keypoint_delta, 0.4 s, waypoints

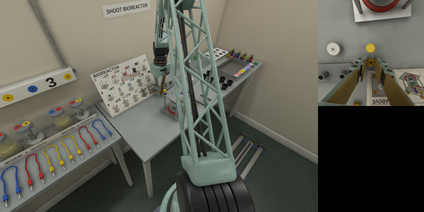R 10 707 896, 0 100 0, -85 0 -53, 25. Base. Camera 738, 0 69 72, 100 0 0

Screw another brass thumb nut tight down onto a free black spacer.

R505417485493500504507500500 B500500500
